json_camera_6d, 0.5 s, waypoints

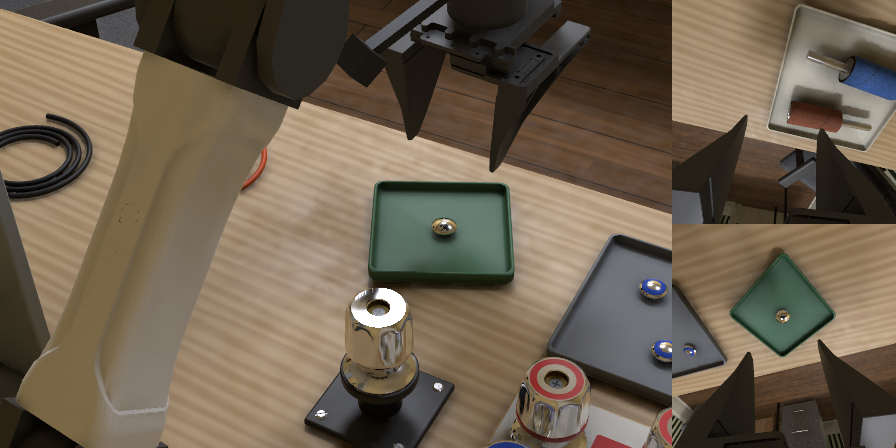R 88 -63 835, 7 74 67, -80 -36 48, 70. L -439 -257 1052, 6 77 64, -89 -25 39, 75. Camera 594, -4 -75 -66
{"right": {"position": [0.088, -0.063, 0.835], "rotation": [-0.596, 0.567, -0.569, -0.801, -0.361, 0.478], "gripper": 0.070}, "left": {"position": [-0.439, -0.257, 1.052], "rotation": [-0.456, 0.588, -0.668, -0.888, -0.249, 0.387], "gripper": 0.075}}

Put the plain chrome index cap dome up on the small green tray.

{"right": {"position": [0.085, -0.064, 0.828], "rotation": [-0.596, 0.567, -0.568, -0.800, -0.361, 0.478], "gripper": 0.070}, "left": {"position": [-0.439, -0.257, 1.052], "rotation": [-0.456, 0.588, -0.668, -0.888, -0.249, 0.387], "gripper": 0.075}}
